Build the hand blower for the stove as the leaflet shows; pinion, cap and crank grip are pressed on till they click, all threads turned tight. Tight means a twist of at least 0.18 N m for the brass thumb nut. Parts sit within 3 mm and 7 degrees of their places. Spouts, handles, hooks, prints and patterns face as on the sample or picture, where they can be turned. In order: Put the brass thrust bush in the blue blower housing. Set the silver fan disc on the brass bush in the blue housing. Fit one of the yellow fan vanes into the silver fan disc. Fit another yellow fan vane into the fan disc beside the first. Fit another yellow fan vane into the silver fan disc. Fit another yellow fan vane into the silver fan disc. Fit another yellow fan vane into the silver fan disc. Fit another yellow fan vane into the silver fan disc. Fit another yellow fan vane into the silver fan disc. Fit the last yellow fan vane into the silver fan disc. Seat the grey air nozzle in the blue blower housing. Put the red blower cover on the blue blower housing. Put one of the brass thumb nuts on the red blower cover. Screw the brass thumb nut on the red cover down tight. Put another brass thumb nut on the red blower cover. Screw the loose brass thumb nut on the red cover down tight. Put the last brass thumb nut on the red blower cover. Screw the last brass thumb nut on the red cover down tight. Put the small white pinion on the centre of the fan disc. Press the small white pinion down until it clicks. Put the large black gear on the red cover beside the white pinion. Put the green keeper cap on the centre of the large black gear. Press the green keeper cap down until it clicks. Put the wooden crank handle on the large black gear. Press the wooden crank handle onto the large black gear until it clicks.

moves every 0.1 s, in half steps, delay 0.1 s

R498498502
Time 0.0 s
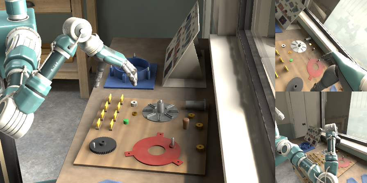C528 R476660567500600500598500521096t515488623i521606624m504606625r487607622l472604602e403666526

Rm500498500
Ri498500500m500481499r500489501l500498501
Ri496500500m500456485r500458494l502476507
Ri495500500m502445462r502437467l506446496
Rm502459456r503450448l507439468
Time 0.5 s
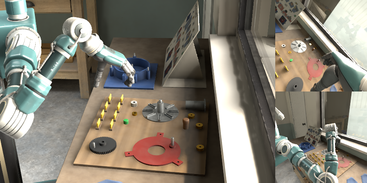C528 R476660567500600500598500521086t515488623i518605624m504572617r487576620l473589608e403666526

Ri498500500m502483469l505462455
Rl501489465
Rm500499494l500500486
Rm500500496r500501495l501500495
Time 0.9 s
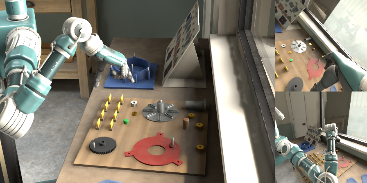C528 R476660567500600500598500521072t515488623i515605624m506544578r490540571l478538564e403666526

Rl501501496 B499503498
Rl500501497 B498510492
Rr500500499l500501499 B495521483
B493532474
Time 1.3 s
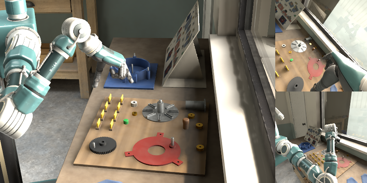C528 R475661567500600500598500520072t515488623i515606624m506544575r490541566l479539560e401666527

B491543467
B490551460
B488559454
B488564450
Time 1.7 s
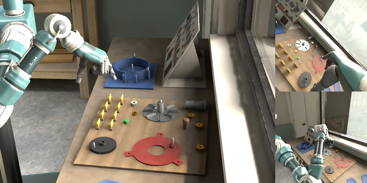C528 R459660575500600500599500510072t515488623i515606624m506544575r490540566l479539560e384665539

B487568447
B487570445
B487570444
B487569445
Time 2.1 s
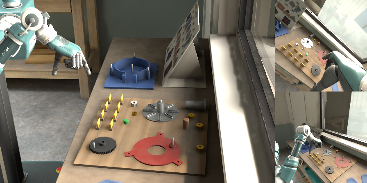C528 R436660589500600500600500495072t515488623i515606624m506544575r490540566l479539560e358666565

B488566448
B488562452
B489556456
B490548462
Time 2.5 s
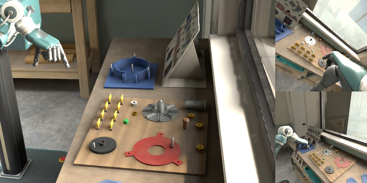C528 R417660606500600500598500480072t515488623i515606624m506544575r490540566l479539560e336666594

B492538469
B494528477
B496518486
B498508494
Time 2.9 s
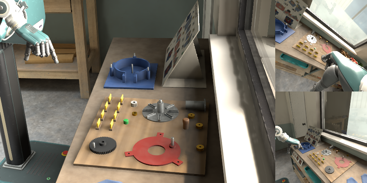C528 R408660616500600500596500472072t515488623i515606624m506544575r490540566l479539560e324666613

hold
hold
hold
hold
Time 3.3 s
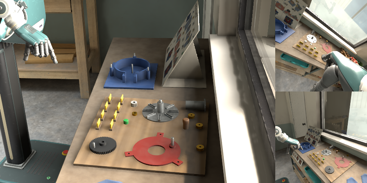C528 R407661616500600500596500472072t515488623i515606624m506544575r490540566l479539560e323666616

hold
hold
R500500502
hold
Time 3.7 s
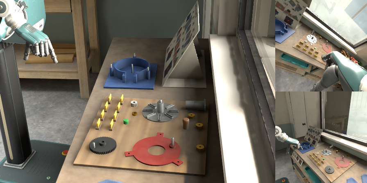C528 R407660617500600500596500472072t515488623i515606624m506544575r490540566l479539560e323666615

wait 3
R502500502
R506504502502502500500
R512506503e506506498
R518510501502504500500e512512497
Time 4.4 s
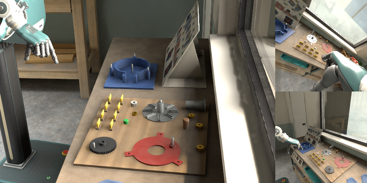C528 R408661617500600501596501471072t515488623i515606624m506544575r490540566l479539560e323665615

R522510502502504498500e514512497
R526514502504504498500e518512495
R530516504504506498500e518512495
R534518504504506500500e524510494
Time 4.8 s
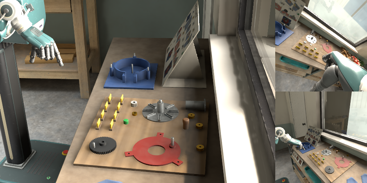C528 R413664617500600503595501468072t515488623i515606624m506544575r490540566l479539560e326667614

R538518505504506500500e524508494
R540520505504506500500e529508492
R540520505502508500500e529506492
R540520505500508500500e528506494
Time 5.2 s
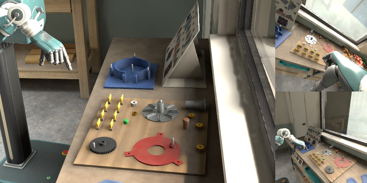C528 R421668617500600506593502464072t515488623i515606624m506544575r490540566l479539560e332668613

R542518505500508500500e528504494
R540518507500508500500e528504494
R538518507498508500500e526502494
R534516504498508500500e524500494
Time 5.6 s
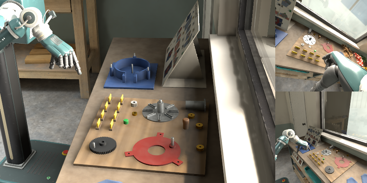C528 R429672617500600506591503459072t515488623i515606624m506544575r490540566l479539560e338667611

R532514502496508500500e524500496
R530514502496508500500e522500496
R526512502496506500500e520498497
R522512502496506500500
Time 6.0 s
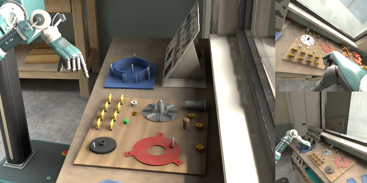C528 R436675617500600504589502454072t515488623i515606624m506544575r490540566l479539560e342665610

R518508501496506500500
R516506501496504500500e508492497
R512504501498504500500e508494499
R508502501498504500500e502492498
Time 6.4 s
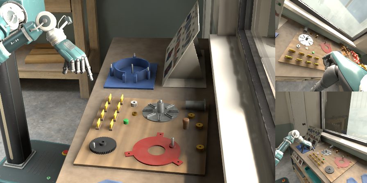C528 R440677617500600501587501451072t515488623i515606624m506544575r490540566l479539560e346664609

hold
R502500502
hold
hold
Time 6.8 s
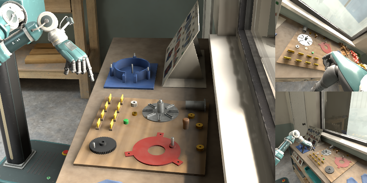C528 R441678616500600501586501449072t515488623i515606624m506544575r490540566l479539560e347664609

hold
hold
hold
R498496504
R498496506
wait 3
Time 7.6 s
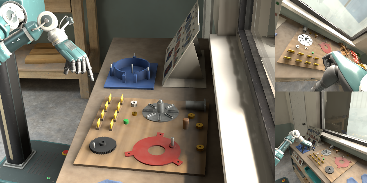C528 R440678617500600501586501449072t515488623i515606624m506544575r490540566l479539560e347664609

R510504503500502500500t500504501i500496501
R520510501500504500500t500510501i500491501
R538520503500508500500t500511501i500488501
R552526502498510500500t500511500i500487496
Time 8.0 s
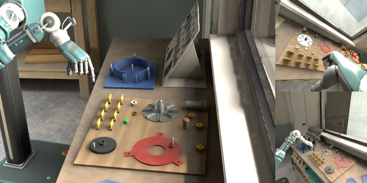C528 R443679617500600501585501448061t515495624i515598625m506544575r490540566l479539560e349666609

R570538503498514500500t500510495i500487489
R582546504498518500500t500512488i501487483
R586554504498518500500t501512483i501489487
R586554502498518498500t501510487i501490494
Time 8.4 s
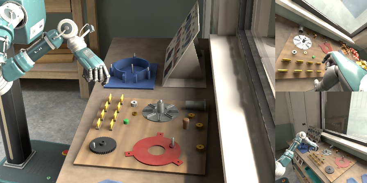C528 R458688617499600500579501439036t516510617i516579611m506544575r490540566l479539560e365676612

R586556502498518498500t501511493i500497499
R586558502500520498500t499503498i500496500
R584560502500518500500t500504499
R578560501498516498500
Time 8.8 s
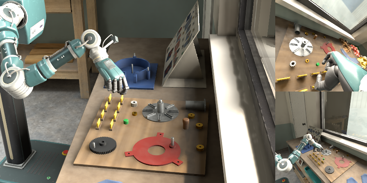C528 R476699617500600500571501429023t516520607i517572608m506544575r490540566l479539560e382684618

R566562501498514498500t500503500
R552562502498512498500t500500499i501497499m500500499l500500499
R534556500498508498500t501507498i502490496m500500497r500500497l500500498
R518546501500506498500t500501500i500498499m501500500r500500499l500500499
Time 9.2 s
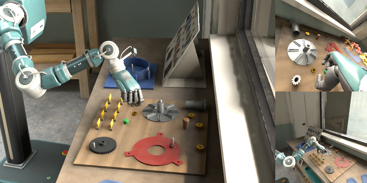C528 R489712617500600499564500423019t516522606i517569607m506544574r490540566l479539559e393688626

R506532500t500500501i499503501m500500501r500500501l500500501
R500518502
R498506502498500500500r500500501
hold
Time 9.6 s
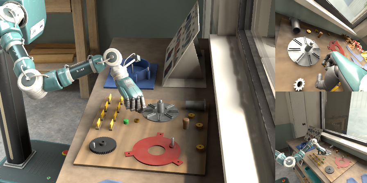C528 R491718617500600500563500422018t516524606i517570608m506544574r490540566l479539560e394691628

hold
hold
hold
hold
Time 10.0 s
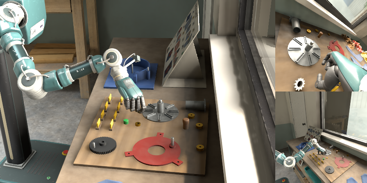C528 R491718617500600499563499422019t516523607i517570608m506544574r490540566l479539560e394691628

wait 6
R501496492
R502494478
R505494458
R506494444
R506496436e505478490
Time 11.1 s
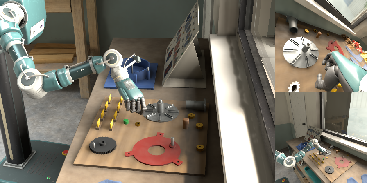C528 R491718612500600499563499422019t516523607i517570608m506544574r490540566l479539560e394690628

R506498438
R505502452
R504504470
R501502488
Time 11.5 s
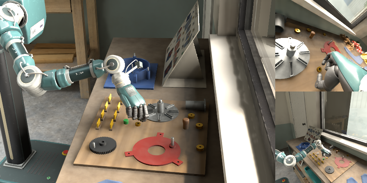C528 R493718599500600499563500422019t516523607i517570608m506544574r490540566l479539560e395686626

hold
hold
hold
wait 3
R500504504
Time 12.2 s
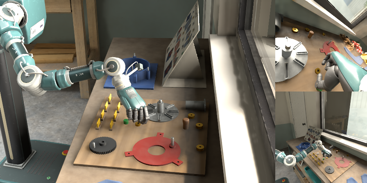C528 R493718598500600499563499422019t516523607i517570608m506544574r490540566l479539560e395686626

R500512504
R498520504
R498524502
R498520502
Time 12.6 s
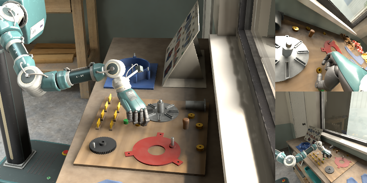C528 R493721598500600499563499422019t516523607i517570608m506544574r490540566l479539560e395687627

R498512502
hold
hold
Rt500503500i500498500
Rt501505500i501495500
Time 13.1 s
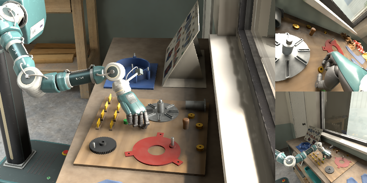C528 R493724598500600499563499422019t516524607i517570607m506544574r490540566l479539560e395688627

hold
Ri501495501
Ri500496501
Rt500502500i500495500
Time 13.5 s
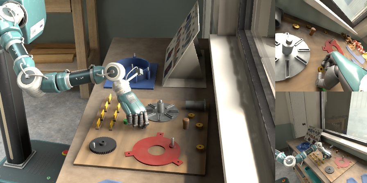C528 R493724598500600499563499422011t517528607i518565608m506544574r490540566l479539560e395688627

Rt500502500i500495500
Rt500503500i500495500
Rt500499500i500499500
Rt500502499i500498499m500500499r500500498l500500499
Rt501503498i501497498m500500497r500500497l501500497
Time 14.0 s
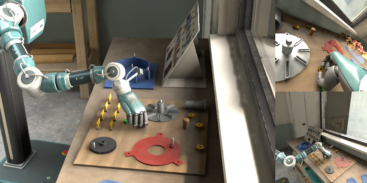C528 R493724598500600499563499422008t517530607i518561608m506544574r490540566l479539560e395688627

Rt501505498i501496498
Rm500500497r500500497l501500497
Rm500500497r500500497
Rm500500497r500500497l500500498
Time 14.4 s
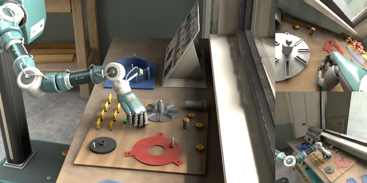C528 R493724598500600499563499422006t518531606i518561607m506544571r490540563l479539557e395688627

Rm500500497r500500497l500500498
hold
Rt499502499m500500497r500501498l500501498
hold
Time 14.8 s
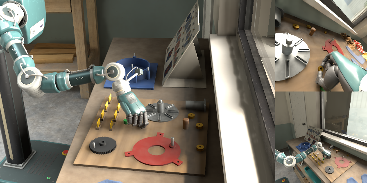C528 R493724598500600499563499422006t518532606i518561608m506544567r491540559l479539554e395688627

hold
R500492502m500501499r499501499l500501499
R500486504
R499476512
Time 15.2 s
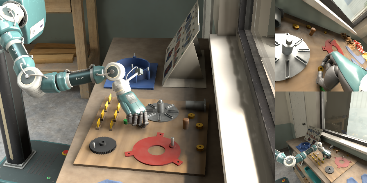C528 R493723598500600499563499422006t518532606i518561608m506544565r490541558l479541552e395688627

R496468524
R497464546
R495466566
R494472588
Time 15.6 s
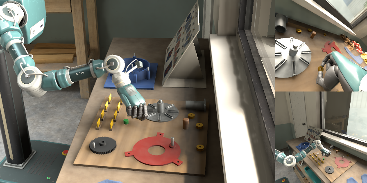C528 R493717604500600499563499422006t518532606i518561608m506545565r490542558l478541552e395687627

R493476602e511508511
R494478612
R494480614
R494482616
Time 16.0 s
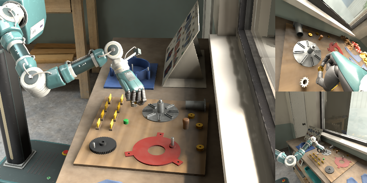C528 R492712624501600499563499422006t518532606i518561608m506545565r490542558l478541552e397689629

R492482616
R492482616
R492484616e539508539
R494486616e541506543
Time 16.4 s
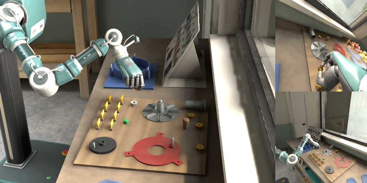C528 R491709648501600499563499422006t518532606i518561608m506545565r490542558l478541552e403693636

R494488614e543506549
R492492616e540510555
R494496616e543500551
R494498618e550460526
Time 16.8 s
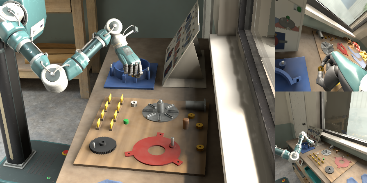C528 R490707671501600499563499422006t518532606i518561608m506545565r490542558l478541552e411695646

R494498616e556424508
R492502612500500502500e557418514
R493504608e554432532
R494508594e543456539
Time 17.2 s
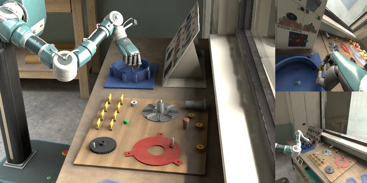C528 R489708694500600498563498422006t518532606i518561608m506545565r490542558l478541552e422683650

R495508574e531472538
R495510550e518484525
R498508530e511488515
R499506514
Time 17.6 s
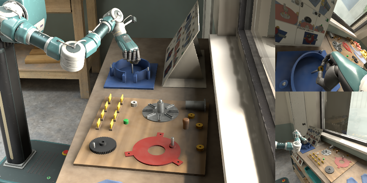C528 R488709708500600498563499422006t518532606i518561608m506545565r490542558l478541552e429676658

hold
R498498502
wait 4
R498500500
hold
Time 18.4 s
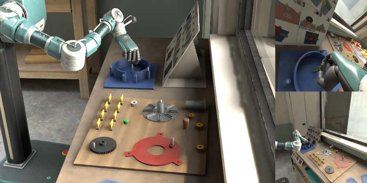C528 R488710709500600499563499422006t518532606i518561608m506545565r490542558l478541552e430676659

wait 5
R500502504500500498500
R498504506498500498500e502490498
R498506504498500498500e504484496
R500506502e504480494
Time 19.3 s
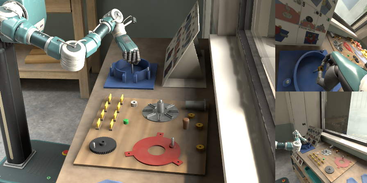C528 R488711709501600498563498422006t518532606i518561608m506545565r490542558l478541552e430675658

R500508502e502488496
R498506502e502486496
R498506502e502488496
R498506502e502488496
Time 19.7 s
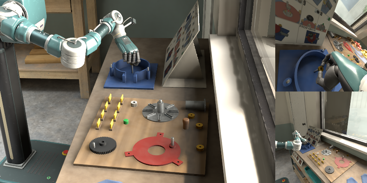C528 R488712709501600498563498422006t518532606i518561608m506545565r490542558l478541552e431672657

hold
R500500502
R500500502
hold
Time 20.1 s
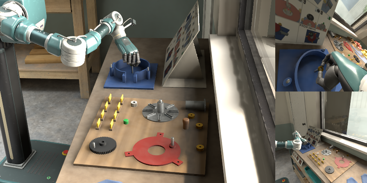C528 R488713709501600498563498422006t518532606i518561608m506545565r490542558l478541552e431670657

hold
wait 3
R498506502e500498500
R498514502e502492500
R500526502e502490498
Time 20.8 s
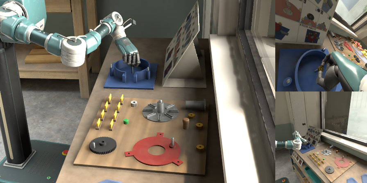C528 R488714709501600498563498422006t518532606i518561608m506545565r490542558l478541552e431670657

R500532502e500500500
R498534502e498510502
R498532502e498514504
R500524502
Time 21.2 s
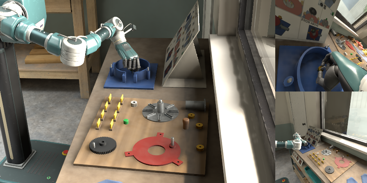C528 R488721708501600498563498422006t517532606i518561608m506545565r490542558l478541552e431670657

R500512502
Rt500501500i500499500
Rt500499500i500501500
Rt500498500i500501500
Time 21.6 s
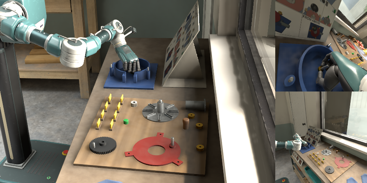C528 R488723708502600498563498422007t517531607i518561608m506545565r490542558l478541552e430672657

R498500502t500498500i500502500
Rt500497500i500503500
Rt499495500i499506500m500500502r500500501l500500501
Rt500496500m500499505r500499504
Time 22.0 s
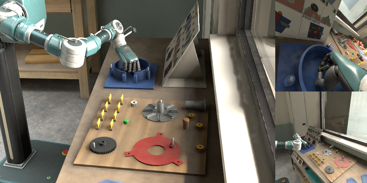C528 R488723708502600498563498422011t517528607i518564608m506545565r490542558l478541552e430672657

Rm500500506l501497503
Rm500500506r500500504l501498504
Ri500501500m500500505r500501503
Rr500500502l500500502
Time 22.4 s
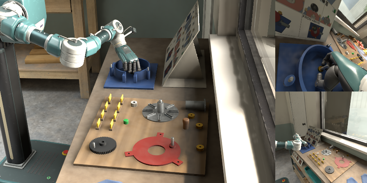C528 R488723708502600498563498422016t517525607i517568608m506544572r490541562l479539556e430672657

Rr500500502l500500502
hold
Rr500500502l500500502
Rr500499501
Ri499501500r500499501
Ri499501499
hold
Ri500499500
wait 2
R500490502
